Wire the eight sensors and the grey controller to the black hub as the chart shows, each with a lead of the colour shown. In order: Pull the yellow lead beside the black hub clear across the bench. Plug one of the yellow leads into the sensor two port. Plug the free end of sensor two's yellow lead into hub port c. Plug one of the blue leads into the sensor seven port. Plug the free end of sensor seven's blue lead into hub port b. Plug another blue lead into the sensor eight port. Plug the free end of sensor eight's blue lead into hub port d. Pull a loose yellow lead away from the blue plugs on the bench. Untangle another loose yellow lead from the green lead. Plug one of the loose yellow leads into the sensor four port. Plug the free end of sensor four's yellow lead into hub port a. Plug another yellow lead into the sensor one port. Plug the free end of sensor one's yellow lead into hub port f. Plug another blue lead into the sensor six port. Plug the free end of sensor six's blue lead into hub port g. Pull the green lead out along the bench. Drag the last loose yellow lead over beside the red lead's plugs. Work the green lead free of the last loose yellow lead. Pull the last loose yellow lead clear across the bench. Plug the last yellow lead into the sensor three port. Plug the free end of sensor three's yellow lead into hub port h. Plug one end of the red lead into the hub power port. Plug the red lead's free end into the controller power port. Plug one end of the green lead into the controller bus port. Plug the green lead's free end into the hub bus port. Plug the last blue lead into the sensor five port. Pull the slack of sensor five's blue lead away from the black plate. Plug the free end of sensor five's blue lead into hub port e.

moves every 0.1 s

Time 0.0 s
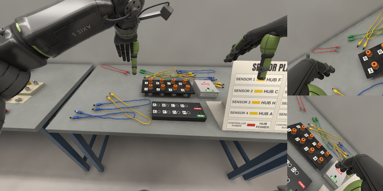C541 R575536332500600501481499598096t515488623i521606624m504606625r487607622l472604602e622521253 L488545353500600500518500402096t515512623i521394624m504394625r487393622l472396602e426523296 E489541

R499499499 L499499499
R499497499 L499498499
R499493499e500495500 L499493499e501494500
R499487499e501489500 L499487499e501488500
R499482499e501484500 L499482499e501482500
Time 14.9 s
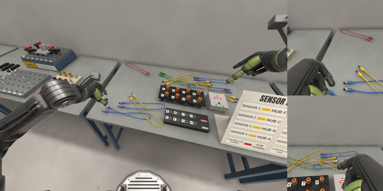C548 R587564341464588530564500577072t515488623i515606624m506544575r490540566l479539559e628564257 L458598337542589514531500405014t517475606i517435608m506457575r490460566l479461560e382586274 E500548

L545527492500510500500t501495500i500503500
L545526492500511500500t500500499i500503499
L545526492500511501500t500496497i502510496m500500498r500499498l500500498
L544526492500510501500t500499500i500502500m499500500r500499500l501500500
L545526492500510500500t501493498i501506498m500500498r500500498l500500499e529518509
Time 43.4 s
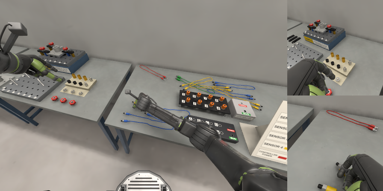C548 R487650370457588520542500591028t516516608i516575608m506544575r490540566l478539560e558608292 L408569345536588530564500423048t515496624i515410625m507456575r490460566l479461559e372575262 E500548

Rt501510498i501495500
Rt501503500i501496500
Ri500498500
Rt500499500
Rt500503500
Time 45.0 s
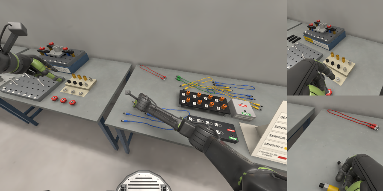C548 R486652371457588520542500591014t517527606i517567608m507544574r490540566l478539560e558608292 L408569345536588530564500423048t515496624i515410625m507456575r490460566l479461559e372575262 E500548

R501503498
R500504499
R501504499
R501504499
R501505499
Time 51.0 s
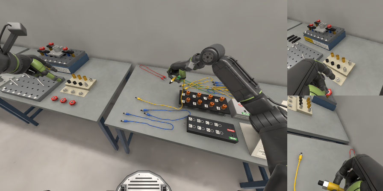C548 R541597367492600503435493576002t518534606i519557608m507545563r490543556l479542551e602579292 L408569345536588530564500423048t515496624i515410625m507456575r490460566l479461559e372575262 E500548

R524499496512487497500
R523500496513487497500
R523499496513487497500
R522499496513487497500e516498482
R522500496513487497500
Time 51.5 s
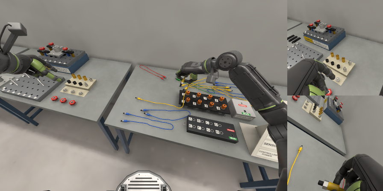C548 R553597367495597525418482554002t518534606i519557608m507545563r490543556l479542551e611579282 L408569345536588530564500423048t515496624i515410625m507456575r490460566l479461559e372575262 E500548

R523501496513488496500
R522501496513488496500
R521501496514489496500
R520502496515490495500
R520503496515491494500
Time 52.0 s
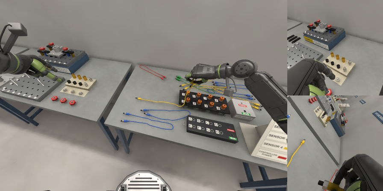C548 R565598366496587549407478530002t518534606i519557608m507545563r490543556l479542551e618580271 L408569345536588530564500423048t515496624i515410625m507456575r490460566l479461559e372575262 E500548

R519503496515491494500
R518503496515492494500
R518504496516492494500
R519504496516492494500
R519504497516492494500
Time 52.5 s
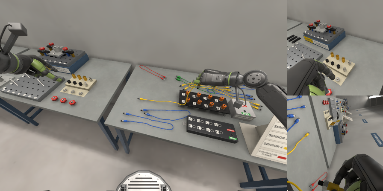C548 R575599365496570571402484509002t518534606i519557608m507545563r490543556l479542551e622581261 L408569345536588530564500423048t515496624i515410625m507456575r490460566l479461559e372575262 E500548

R519504497516492494500
R518505497516492494500
R518506497516492494500
R517514498515493494500
R515527498513494495500
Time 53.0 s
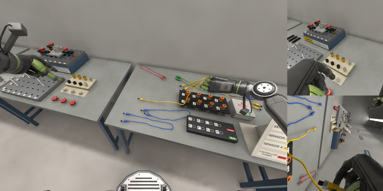C548 R585603364491548587400496492002t518534606i519557608m507545563r490543556l479542551e622587253 L408569345536588530564500423048t515496624i515410625m507456575r490460566l479461559e372575262 E500548

R511533499509496496500e490521495
R505531499e492515498
R501522499501499499500
R499510499
hold
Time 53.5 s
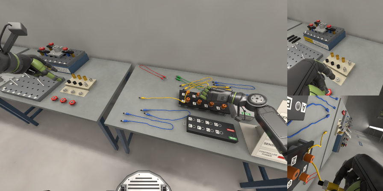C548 R588617364488541591401500487002t518534606i519557607m507545563r490543556l479542551e617594252 L408568345536588530564500423048t515496624i515410625m507456575r490460566l479461559e372575263 E500548

hold
hold
hold
hold
hold
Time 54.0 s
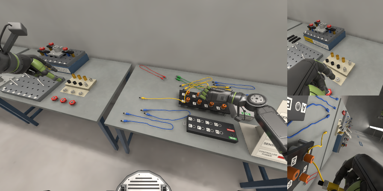C548 R588617364488541590401500487002t518534606i519557607m507545563r490543556l479542551e618594252 L408568345536588530564500423048t515496624i515410625m507456575r490460566l479461559e372575263 E500548

R499498499
hold
hold
hold
hold
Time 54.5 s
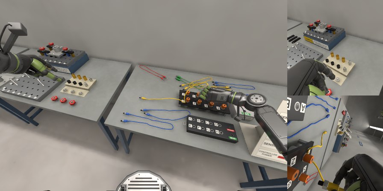C548 R588616364488541590401500487002t518534606i519557607m507545563r490543556l479542551e618594252 L408568345536588530564500423048t515496624i515410625m507456575r490460566l479461559e372575263 E500548

hold
hold
hold
hold
hold
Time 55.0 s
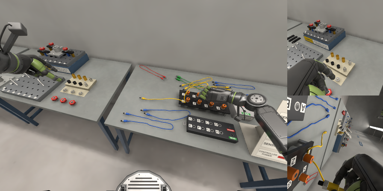C548 R588616364488541590401500487002t518534606i519557607m507545563r490543556l479542551e618594252 L408568345536588530564500423048t515496624i515410625m507456575r490460566l479461559e372575263 E500548

hold
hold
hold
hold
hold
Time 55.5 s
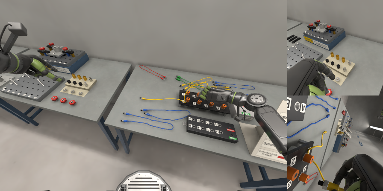C548 R588616364488541590401500487002t518534606i519557607m507545563r490543556l479542551e618594252 L408568345536588530564500423048t515496624i515410625m507456575r490460566l479461559e372575263 E500548

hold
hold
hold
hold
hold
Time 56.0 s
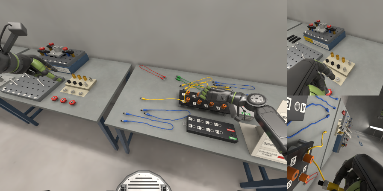C548 R588616364488541590401500487002t518534606i519557607m507545563r490543556l479542551e618594252 L408568345536588530564500423048t515496624i515410625m507456575r490460566l479461559e372575263 E500548

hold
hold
R501513501
R502527503
R502525502
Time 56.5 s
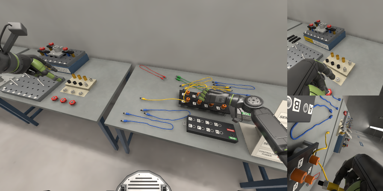C548 R588623365488541590401500487002t518534606i519557607m507545563r490543556l479542551e615597253 L408568345536588530564500423048t515496624i515410625m507456575r490460566l479461559e372575263 E500548

R501514501
R500506499
hold
hold
hold
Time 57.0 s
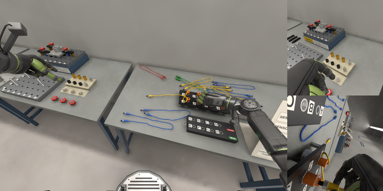C548 R588627365488541590401500487002t518534606i519557607m507545563r490543556l479542551e613599253 L408568345536588530564500423048t515496624i515410625m507456575r490460566l479461559e372575263 E500548

hold
hold
hold
R500500499
R500501499
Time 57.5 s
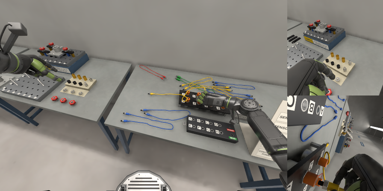C548 R588627365488541590401500487002t518534606i519557607m507545563r490543556l479542551e613599253 L408568345536588530564500423048t515496624i515410625m507456575r490460566l479461559e372575263 E500548

R500502499
R500503499
R500504499
R500503499
R500502499
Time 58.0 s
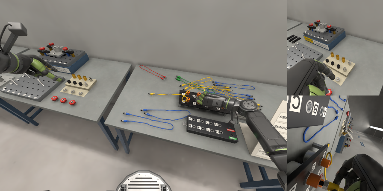C548 R588629365488541590401500487002t517534606i519557607m507545563r490543556l479542551e613600253 L408568345536588530564500423048t515496624i515410625m507456575r490460566l479461559e372575263 E500548

R500502499
hold
hold
R503501499t503518490i503483490
R505501498t504522486i504480486
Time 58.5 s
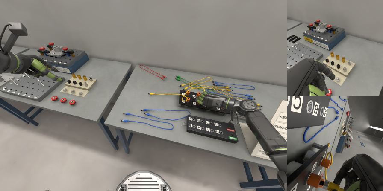C548 R589629365488541590401500487001t517535606i519557608m507545563r490543556l479542551e613600253 L408569345536588530564500423048t515496624i515410625m507456575r490460566l479461559e372575263 E500548

R504502499i504479486
R503503499t504522486i505478485
R502506499l499500500
R502509499
R502511499
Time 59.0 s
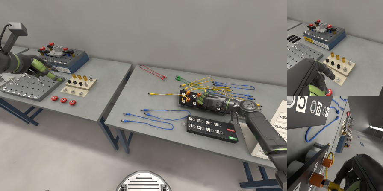C548 R590630366488540591401500487001t517535605i518557608m507545563r490543556l478542551e612601254 L408569345536588530564500423048t515496624i515410625m507456575r490460566l479461559e372575263 E500548

R502512498500500499500e499502499
R502513498e499501499
R502512499
hold
hold
R502506500t502512494i503487493
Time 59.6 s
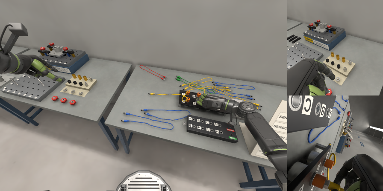C548 R590631366488540591401500487001t517535605i518557608m507545563r490543556l477542551e612601254 L408569345536588530564500423048t515496624i515410625m507456575r490460566l479461559e372575263 E500548

R502503500t501500500i500499500
Rt500498500i500502500
R502503500t500496501i500503500
Rt500493501i499506499m500499503r500499502l500500501
Ri499506499m500500506r500499504l500500503
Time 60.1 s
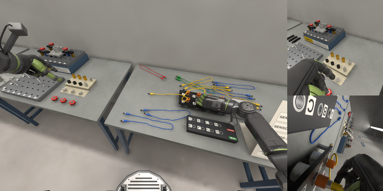C548 R590632365488541590401501487008t517531606i518562608m507544564r490542557l477542551e612601253 L408569345536588530564500423048t515496624i515410625m507456575r490460566l479461559e372575263 E500548

Rt500498500m500500506l501499504
Ri500501500m500500506r500499506l501498506
R500497497m499499505
R501491489i500499500r500499504l501499503
R503483480m500500502
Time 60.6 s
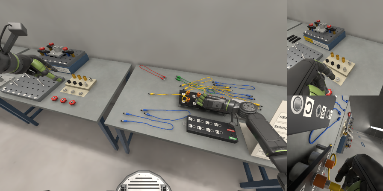C548 R590631363489541591401501487011t517528606i517566608m506543573r490541564l478539558e613600251 L408569345536588530564500423048t515496624i515410625m507456575r490460566l479461559e372575262 E500548

R503471477r500500502l501500501
R502461479r500500501l500500501
R501456485m500500501e519473486
R501456490e517472491
R501463494e512478495
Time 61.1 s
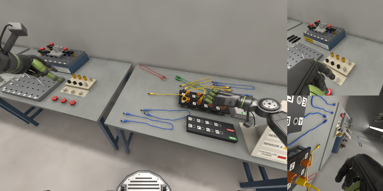C548 R591610355489541591401501487011t517529606i517565608m506543574r490540566l479539559e623588242 L408569345536588530564500423048t515496624i515410625m507456575r490460566l479461559e372575263 E500548

R500473496
R500486498
R500495499
R500498499
hold
R499499499499501501500t500498500i500502500
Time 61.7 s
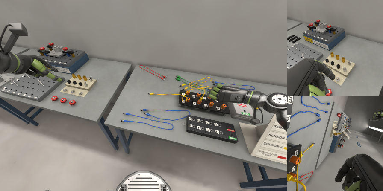C548 R591603354489540591401501487011t517529606i517565608m506543574r490540566l479539560e625584241 L408569345536588530564500423048t515496624i515410625m507456575r490460566l479461559e372575263 E500548

R495497502497503503500
R490495505494506505500
R485494508492508507500
R482493509490510509500
R481493510489511510500
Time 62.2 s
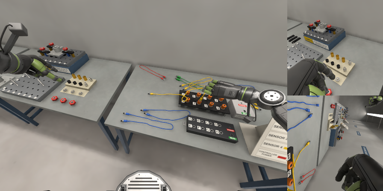C548 R585602357494551586401489500014t517527606i517567608m506543574r490540566l479539560e626580245 L408569345536588530564500423048t515496624i515410625m507456575r490460566l479461559e372575263 E500548

R481493509490510510500
R481493509490510510500
R482494510489511510500
R482496510489511510500
R481498510490510510500
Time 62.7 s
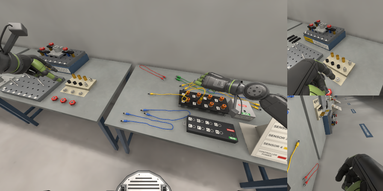C548 R575600363500566575407473524014t517527606i517567608m506543574r490540566l479539560e626576254 L408569345536588530564500423048t515496624i515410625m507456575r490460566l479461559e372575263 E500548

R481501510490510510500
R482502510489511511500e492506519
R482503510489511511500
R482504511490511510500
R482505511490511510500
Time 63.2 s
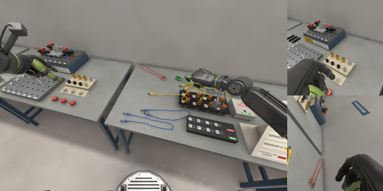C548 R565602369499579561421462548014t517527606i517567608m506543574r490540566l479539560e621581264 L408569345536588530564500423048t515496624i515410625m507456575r490460566l479461559e372575262 E500548

R482505510490511510500
R482504510490511510500
R483504511489511510500
R483505511489510510500
R483506511490510510500
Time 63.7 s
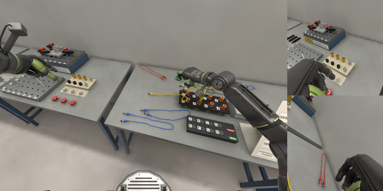C548 R555606375493589544440461570014t517527606i517567608m506543574r490540566l479539560e611589275 L408569345536588530564500423048t515496624i515410625m507456575r490460566l479461559e372575262 E500548

R483505510490511510500
R483505510490511509500
R483506511490510509500
R483507511490510510500
R483509510490511510500
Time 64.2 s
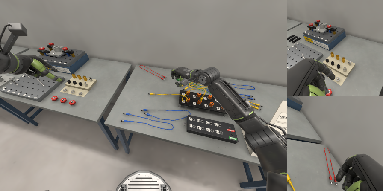C548 R545610381483594528463467587014t517527606i517567608m506543574r490540566l479539560e600594284 L408569345536588530564500423048t515496624i515410625m507456575r490460566l479461559e372575262 E500548

R483510510490511510500
R484512511490510510500
R484514511490510510500
R484516511490511509500
R484517511490511509500
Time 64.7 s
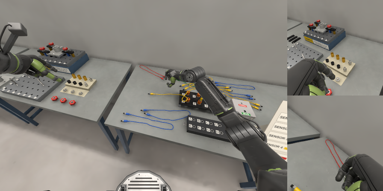C548 R535619387469594514487481597014t517527606i517567608m506543574r490540566l479539560e587598291 L408569345536588530564500423048t515496624i515410625m507456575r490460566l479461559e372575262 E500548

R484518511490511510500
R484521510490510510500
R483527510491510509500
R483532509492509508500
R488531504495505505500
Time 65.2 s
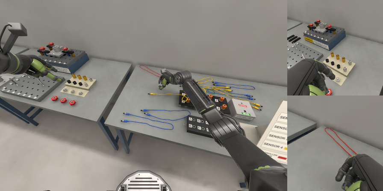C548 R525633392454589504507499600014t517527606i517567608m506543574r490540566l479539560e574600295 L408569345536588530564500423048t515496624i515410625m507456575r490460566l479461559e372575262 E500548

R494525501
R498514499
hold
hold
hold
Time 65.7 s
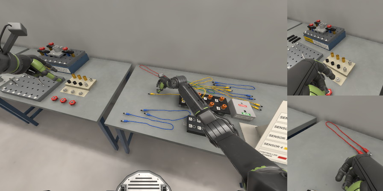C548 R523640393453588504509501600014t517527606i517567608m506543574r490540566l479539560e571602295 L408569345536588530564500423048t515496624i515410625m507456575r490460566l479461559e372575262 E500548

hold
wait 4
R496507499
R491515499501499500500
R486522498501498500500
R485523498501498500500
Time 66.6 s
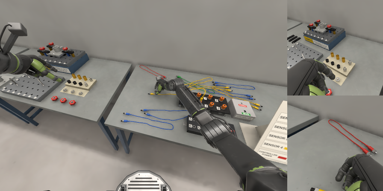C548 R519646393453588504507500600014t517527606i517567608m506543574r490540566l479539560e567603295 L408569345536588530564500423048t515496624i515410625m507456575r490460566l479461559e372575262 E500548

R489518498500498500500
R495510498
R498504499
hold
hold
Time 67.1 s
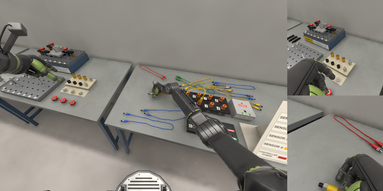C548 R516652392453588502505500600014t517527606i517567608m506543574r490540566l479539560e564603295 L408569345536588530564500423048t515496624i515410625m507456575r490460566l479461559e372575262 E500548

R501498499
hold
R501501499
R500503499
R500504498
R501504498
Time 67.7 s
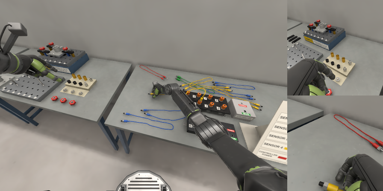C548 R516654392453588503505500600014t517527606i517567608m506543574r490540566l479539560e563603295 L408569345536588530564500423048t515496624i515410625m507456575r490460566l479461559e372575262 E500548

R501504499
R500504499
R500504499
R501505499
R501499499
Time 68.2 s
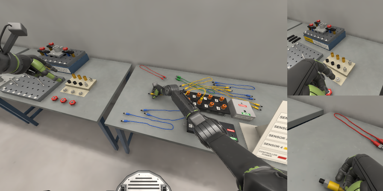C548 R516656393453588503505500600014t518527606i517567608m506543574r490540566l479539560e562603296 L408569345536588530564500423048t515496624i515410625m507456575r490460566l479461559e372575262 E500548

hold
hold
hold
hold
hold
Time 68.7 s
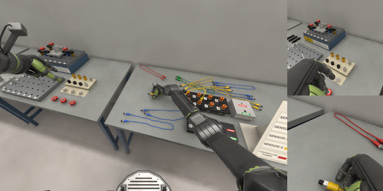C548 R516656392453588502505500600014t517527606i517567608m506543574r490540566l479539560e562603295 L408569345536588530564500423048t515496624i515410625m507456575r490460566l479461559e372575262 E500548

hold
Rt500505500i500495500
hold
Ri500495500
Ri501495500
Rt500501500i501495500
